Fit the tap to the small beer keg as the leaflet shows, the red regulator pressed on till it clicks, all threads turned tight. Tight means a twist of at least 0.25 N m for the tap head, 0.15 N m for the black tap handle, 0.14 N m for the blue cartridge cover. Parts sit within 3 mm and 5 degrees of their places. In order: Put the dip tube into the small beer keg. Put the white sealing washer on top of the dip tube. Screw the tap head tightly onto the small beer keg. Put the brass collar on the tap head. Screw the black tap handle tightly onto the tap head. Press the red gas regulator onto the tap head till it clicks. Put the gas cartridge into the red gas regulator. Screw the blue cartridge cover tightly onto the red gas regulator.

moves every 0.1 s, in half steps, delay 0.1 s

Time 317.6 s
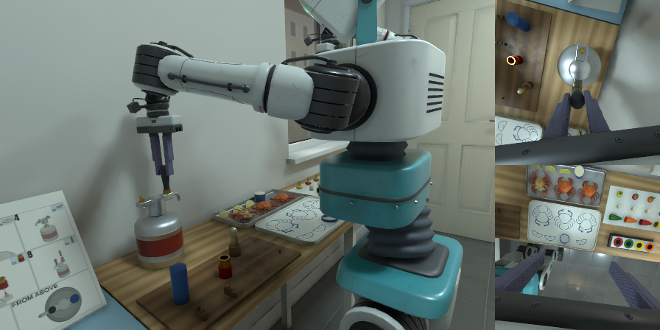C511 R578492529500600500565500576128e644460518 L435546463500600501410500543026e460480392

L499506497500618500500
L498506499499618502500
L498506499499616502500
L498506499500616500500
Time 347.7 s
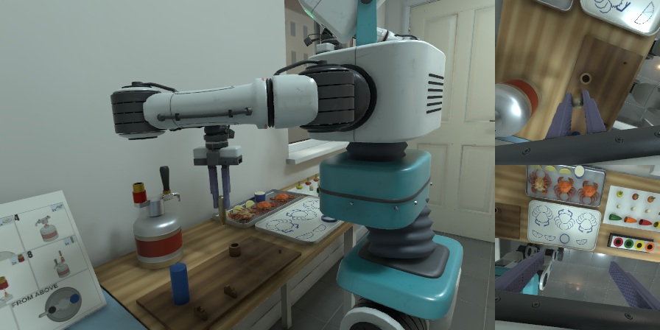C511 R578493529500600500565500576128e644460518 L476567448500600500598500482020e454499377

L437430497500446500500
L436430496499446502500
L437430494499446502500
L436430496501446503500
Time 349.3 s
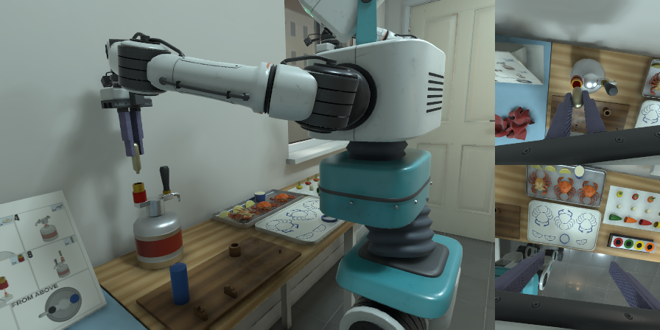C511 R578493529500600500565500576128e644460518 L421527444500600500542500591020e457480382

hold
hold
L500516500
L500532500
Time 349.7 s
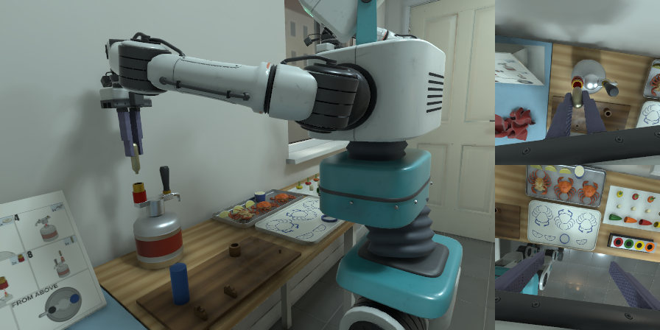C511 R578493529500600500565500576128e644460518 L421528445500600500542500591020e457480382

L500538500
L500534500
L500530500
L500524500
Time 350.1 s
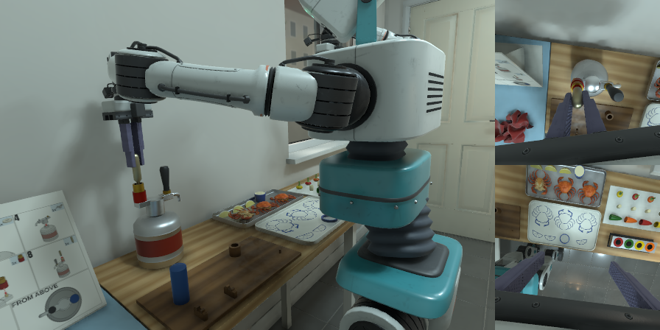C511 R578493529500600500565500576128e644460518 L421536444500600500542500591020e456483380

L500520500
L500520500
L500520500
L500526500
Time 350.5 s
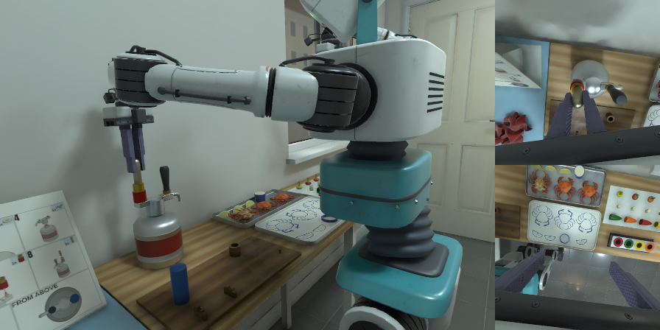C511 R578493529500600500565500576128e644460518 L421539445499600500542500591020e456485380

L498524499501500498500
hold
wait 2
L500510500
L500504500498500499518
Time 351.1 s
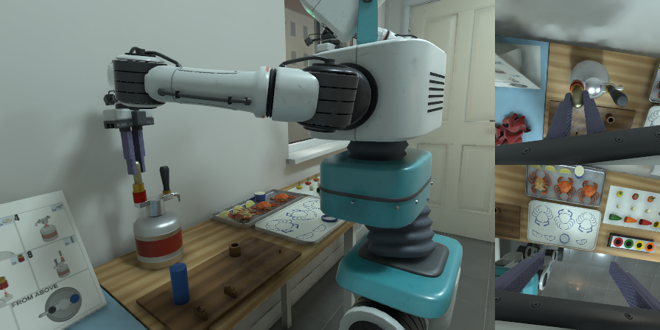C511 R578493529500600500565500576128e644460518 L421540445499600501542500591020e456486379

L500502500
hold
hold
hold
hold
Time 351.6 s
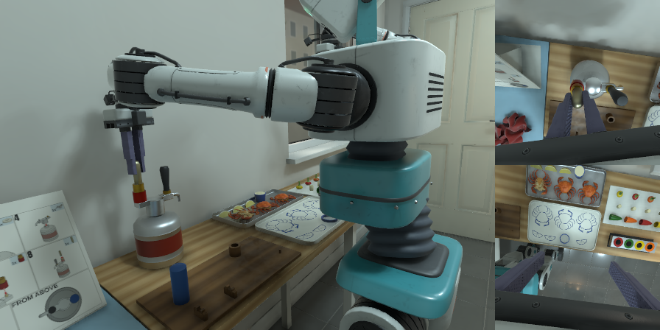C511 R578493529500600500565500576128e644460518 L421540445500600500542500591020e456486379

hold
hold
L500496500
L500476500
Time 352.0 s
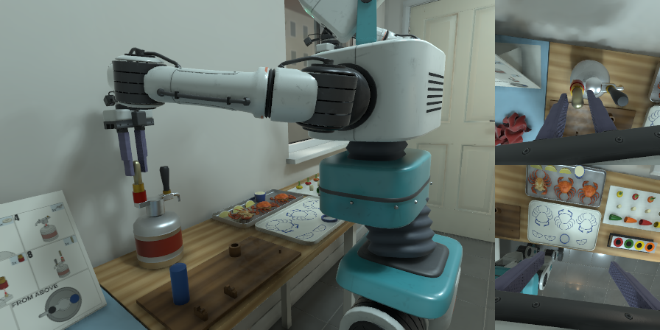C511 R578493529500600500565500576128e644460518 L421540444500600500542500591038e456486379

L501452498500498500522
L513434484
L528434466500498500500
L544468442500496500500e497486427
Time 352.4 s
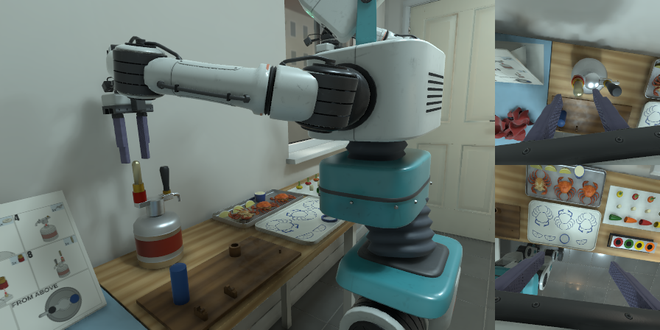C511 R578493529500600500565500576128e644460518 L423529442500600500541500591060e456482379

L554510427501494498500
L554546427499492497500
L550570436499492497500
L545582445498492499500
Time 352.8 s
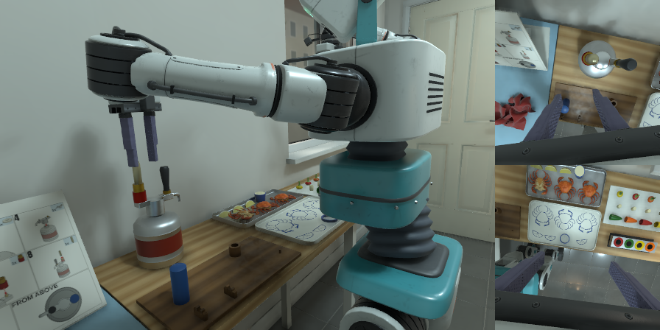C511 R578493529500600500565500576128e644460518 L434533427499600500537500593060e456483360

L541586447498492499500
L540588449499492497500
L539588451499494497500
L539586451499494497500
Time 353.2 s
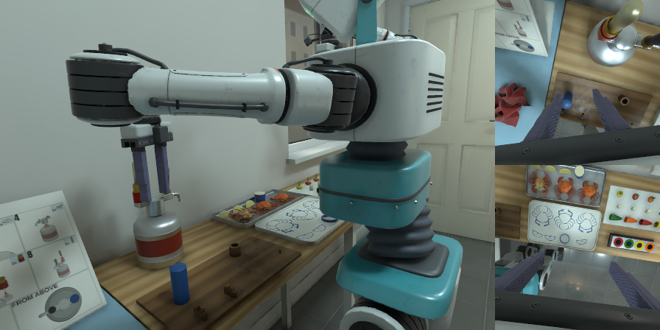C511 R578493529500600500565500576128e644460518 L443552415500600500531500595060e458491344

L537586450501492498500
L535580453500492500500
L532572459498494499500
L527562465
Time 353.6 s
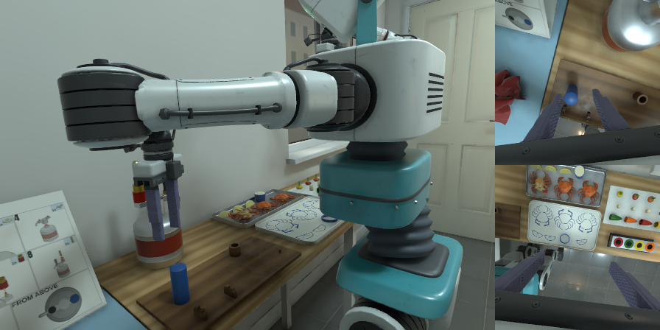C511 R578493529500600500565500576128e644460518 L451571405500600500526500597060e463498332

L523550472500498500500
L516536479500498500500
L511526485
L506512494
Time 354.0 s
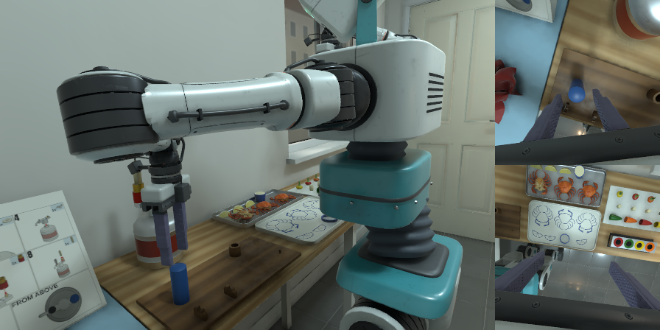C511 R578493529500600500565500576128e644460518 L456581399500600499524500597060e466500326

hold
L500500500
hold
L500504500
L500520500e497496501
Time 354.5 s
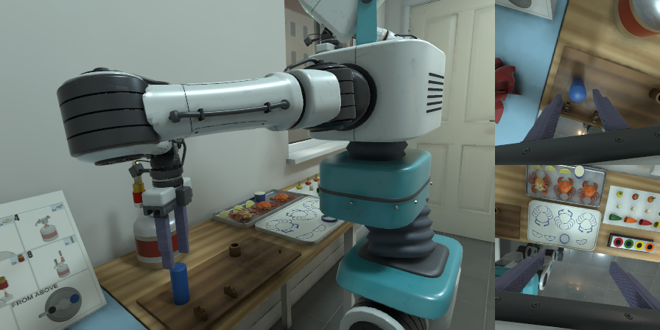C511 R578493529500600500565500576128e644460518 L456582399500600499524501597060e466501326

L500538500502500501500
L500542500
L501542498
L500534500
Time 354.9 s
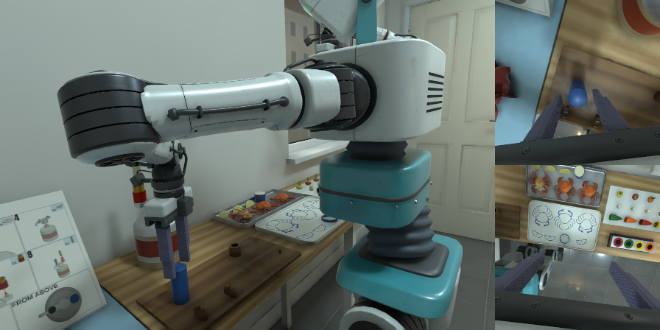C511 R578493529500600500565500576128e644460518 L456589398500600500524500597060e466501327

L500526500
L500514500
hold
L500500500
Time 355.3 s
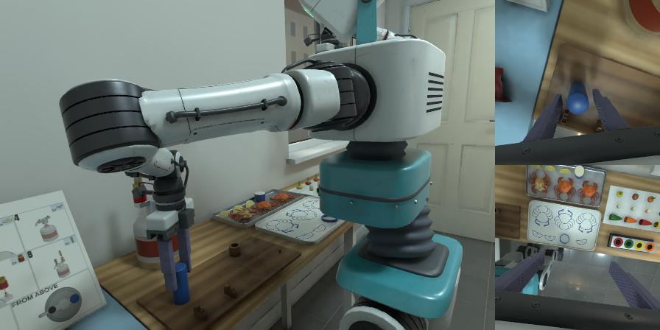C511 R578493529500600500565500576128e644460518 L456595398500600500524500597060e465503328

L500500500500500500460
L500500500500500500460
L500500500500500500460
hold
L500500500500500500460
hold
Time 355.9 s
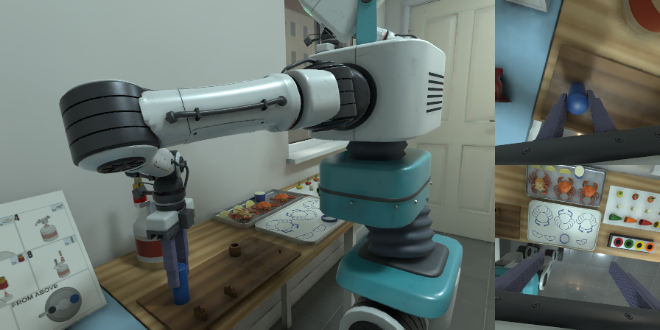C511 R578493529500600500565500576128e644460518 L456595399500600500524500597037e465503328

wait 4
L500476500
L496448503500498500500
L492426509500490500500
L488410518500482500500
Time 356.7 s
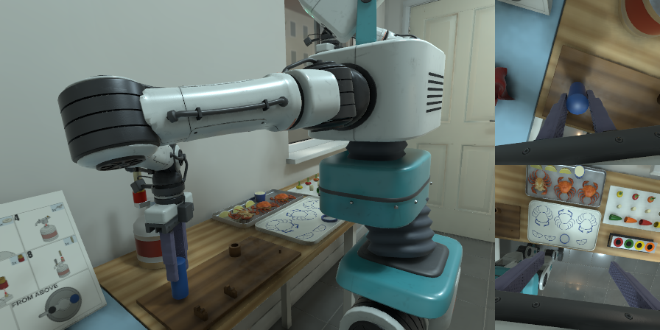C511 R578493529500600500565500576128e644460518 L456589399500600500523500597037e466502327

L481404526500476500500
L474404534498472499500
L470406538498470499500e479472538
L468408541500468500500e478470543
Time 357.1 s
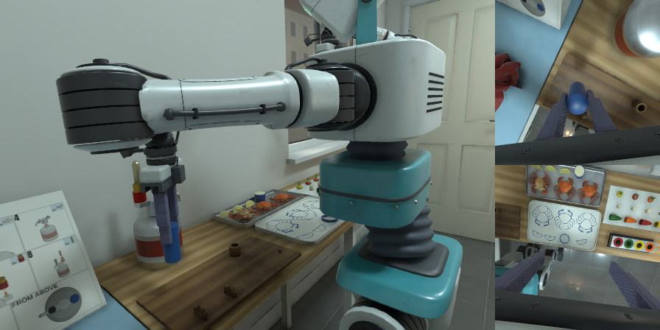C511 R578493529500600500565500576128e644460518 L452568404500600500506500600037e464498330

L467408543500468500500e479466550
L466410545500470500500e480470553
L464410544500470500500e482468556
L466410545499470502500e486464558
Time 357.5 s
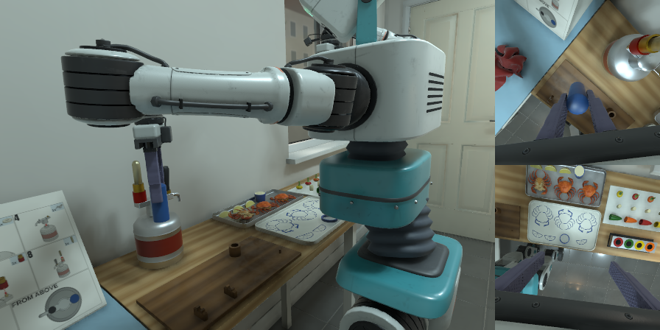C511 R578493529500600500565500576128e644460518 L445547414500600500482500598037e459491341

L466408545499470502500e489460565
L466410545500470500500e494454563
L462414547500470500500e503442564
L459422553499470502500e512430573
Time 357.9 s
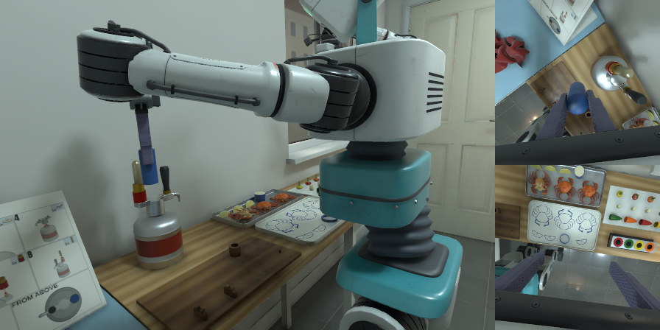C511 R578493529500600500565500576128e644460518 L437527424501600500459500591037e457482355

L453438559501472503500e514442581
L450458561501476503500
L454484554501482503500
L460504547501488503500
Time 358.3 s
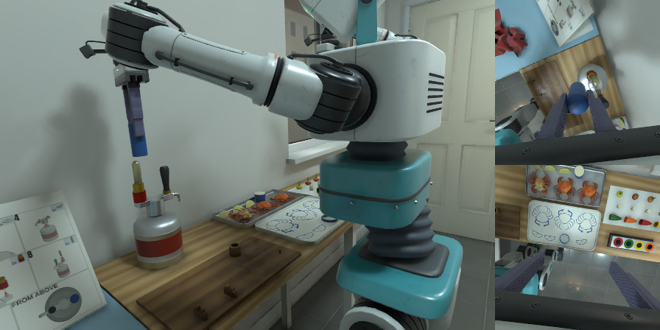C511 R578493529500600500565500576128e644460518 L427513437501600500441501581037e460470374

L473516533
L483518518
L492512507
hold
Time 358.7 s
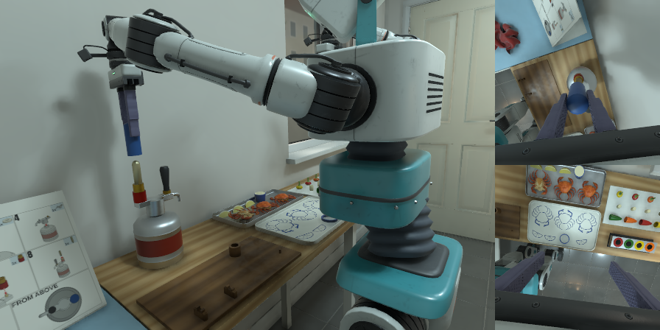C511 R578493529500600500565500576128e644460518 L421514444500600500436500577037e461470385

hold
hold
L500518500
L499538502
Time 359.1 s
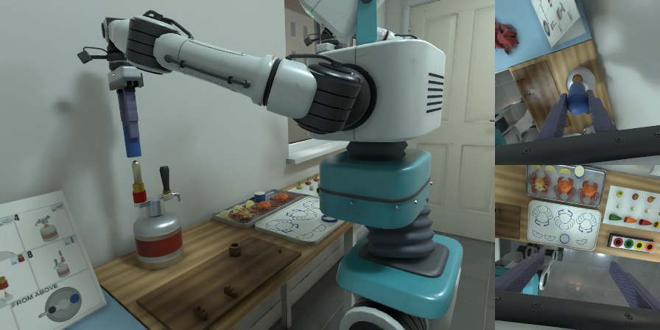C511 R578493529500600500565500576128e644460518 L421515444500600500437500577037e461470385

L500548500
L500548500
L500544500
L500538500
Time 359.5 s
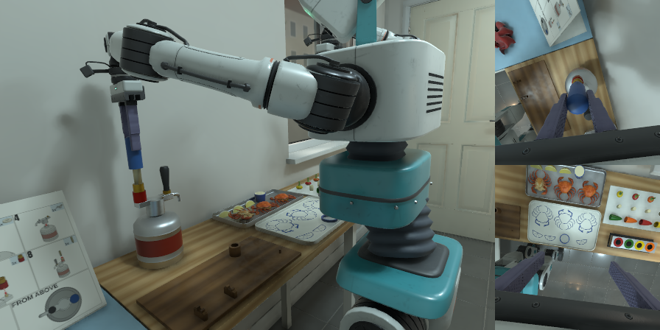C511 R578493529500600500565500576128e644460518 L421525445500600500437500577037e459475382

L500534500
L500528500
L500524500
L500518500500492500500
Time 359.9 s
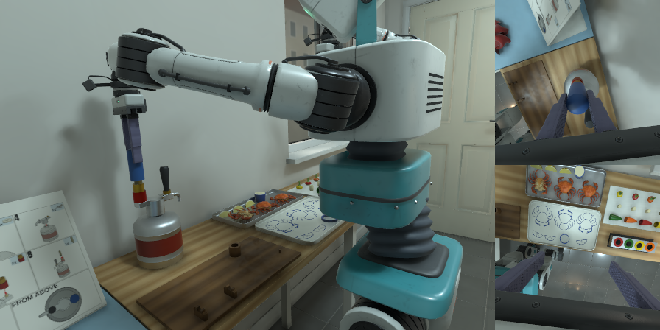C511 R578493529500600500565500576128e644460518 L421533445500600500437500577037e458478380

L500510500500460500500
L500504500500428500500
L500502500500414500500
L500500500500410500500
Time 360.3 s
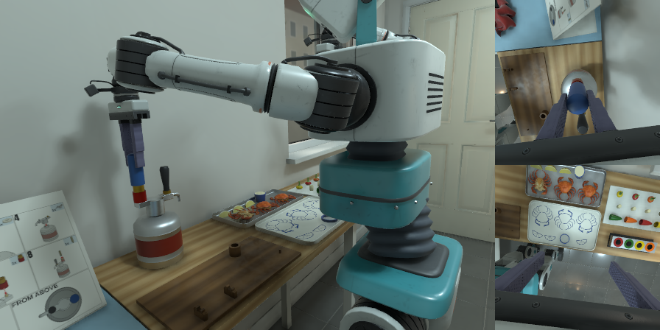C511 R578493529500600500565500576128e644460518 L421535444500600500417500555037e457479380

L500500500501410498500
L500502500501416498500
L500506500500448500500
L500508500
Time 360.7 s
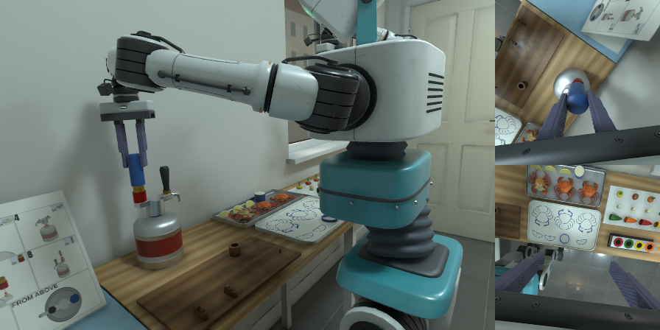C511 R578493529500600500565500576128e644460518 L421536445500600500400500491037e457479380

L500506500500498500500
hold
hold
L500504500500550500500
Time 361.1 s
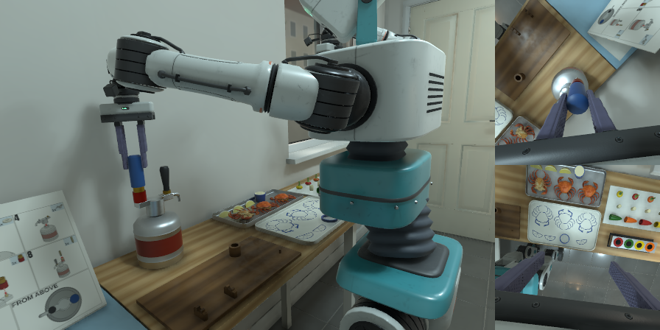C511 R578493529500600500565500576128e644460518 L421536444500600500401500483037e457479379

L500504500500598500500e499498502
L500504500500614500500
L500504500500618500500
L500504500500618500500
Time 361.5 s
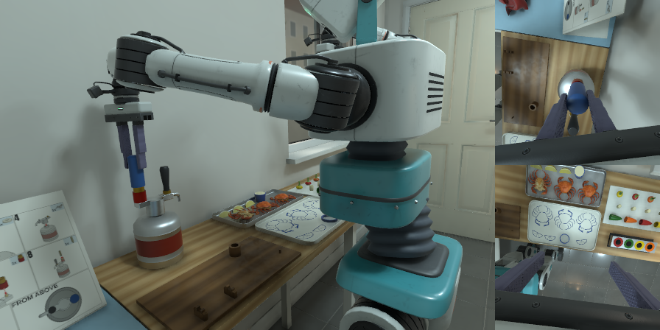C511 R578493529500600500565500576128e644460518 L421536444500600500414500550037e457479379

L500504500500616500500
L500504500500616500500
L500504500500618500500
L500504500500618500500
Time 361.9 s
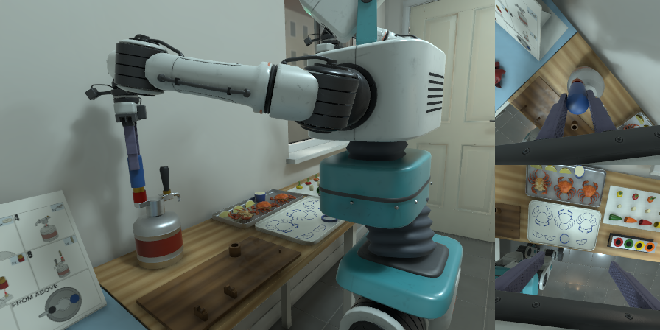C511 R578493529500600500565500576128e644460518 L421536444500600500484500599037e457480379

L500504500500616500500
L500504500500616500500
L500504500500618500500
L500504500500618500500
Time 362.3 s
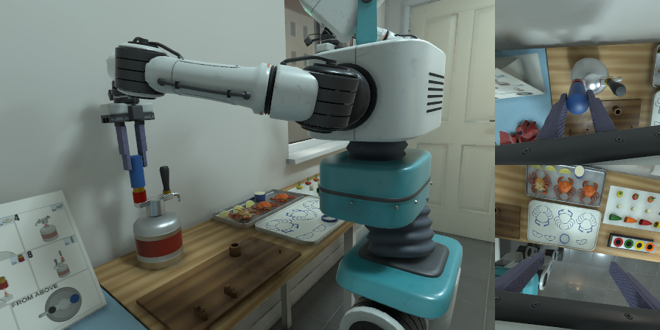C511 R578493529500600500565500576128e644460518 L421537444500600500567500575037e457482380

L500504500500616500500
L500504500500616500500e500496500
L500504500500618500500
L500504500500618500500
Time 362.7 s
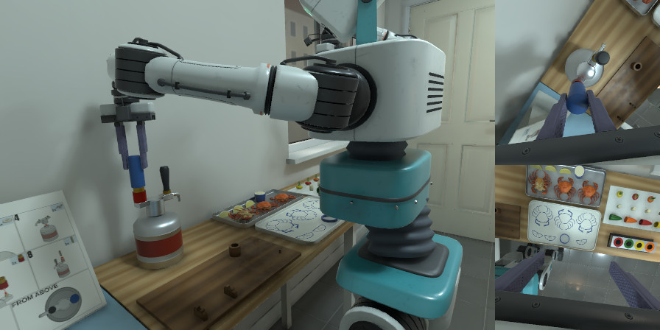C511 R578493529500600500565500576128e644460518 L421537444500600500600500496037e457482380

L500504500500616500500
L500504500500616500500
L500504500500618500500
L500504500500618500500
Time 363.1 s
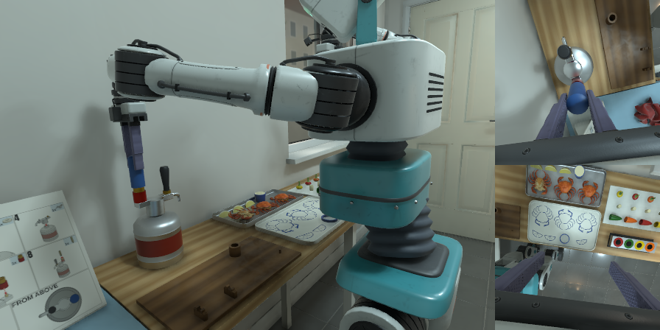C511 R578493529500600500565500576128e644460518 L421537444500600500560500420037e456483380

L500504500500616500500
L500504500500616500500
L500504500500618500500
L500502500500618500500
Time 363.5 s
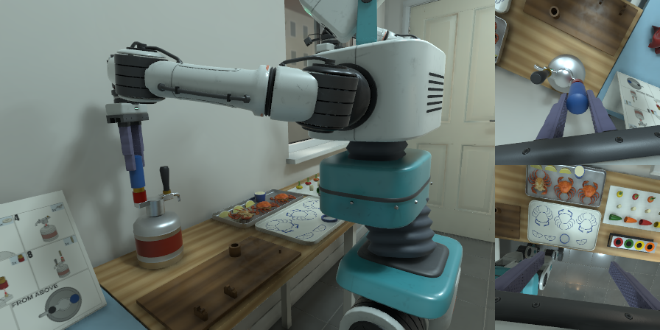C511 R578493529500600500565500576128e644460518 L421537444500600500476500403037e456484380

L500500500500608500512
L500500500500566500500
L500500500500522500500
hold
